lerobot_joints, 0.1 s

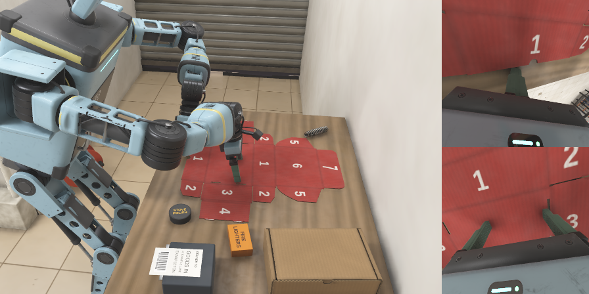R joints 101 16 -96 83 68 -76 72, 549 -46 16, 18 0 -98, -2 -100 0, 109. L joints 101 36 -105 119 79 -52 71, 356 45 15, -10 -41 -91, -18 -89 42, 0. Torso joints 426. Base. Camera 560 -1042 799, -6 82 -58, 100 7 1
{"right_j1.pos": 101.4, "right_j2.pos": 15.9, "right_j3.pos": -95.9, "right_j4.pos": 82.8, "right_j5.pos": 68.5, "right_j6.pos": -75.8, "right_j7.pos": 71.9, "right_grip.pos": 99, "left_j1.pos": 101.5, "left_j2.pos": 35.9, "left_j3.pos": -104.9, "left_j4.pos": 118.7, "left_j5.pos": 78.5, "left_j6.pos": -52.2, "left_j7.pos": 71.0, "left_grip.pos": 0, "t1.pos": 426.4, "forward.pos": 0.0, "left.pos": 0.0, "turn_left.pos": 0.0}

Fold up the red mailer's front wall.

{"right_j1.pos": 99.9, "right_j2.pos": 15.4, "right_j3.pos": -96.8, "right_j4.pos": 81.2, "right_j5.pos": 67.8, "right_j6.pos": -74.3, "right_j7.pos": 71.0, "right_grip.pos": 100, "left_j1.pos": 101.6, "left_j2.pos": 35.9, "left_j3.pos": -104.7, "left_j4.pos": 118.3, "left_j5.pos": 79.3, "left_j6.pos": -52.5, "left_j7.pos": 70.4, "left_grip.pos": 0, "t1.pos": 425.2, "forward.pos": 0.0, "left.pos": 0.0, "turn_left.pos": 0.0}
